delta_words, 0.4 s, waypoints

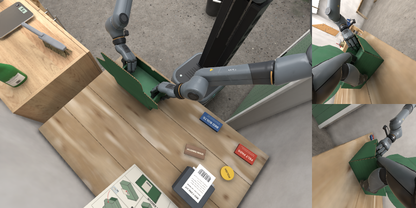R -168 731 448, -28 83 -49, 79 -9 -61, 5, tips 16 41 121, 25 63 123, 6 63 124, -14 63 121. L 13 721 289, -31 92 -23, 74 8 -67, 5, tips 17 -46 121, 25 -68 123, 6 -68 124, -15 -68 119. Base. Camera 754, -2 94 34, 100 2 0

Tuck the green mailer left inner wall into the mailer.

R left 3 down 18 away 4 tipnear 1 tipleft 1 close 4t502509497i500495499m500495498r500497499 L right 3 down 8 near 2 tipnear 11 ccw 1 tipleft 7 close 5t501495498i501503499m500506498r500505499 B500500500
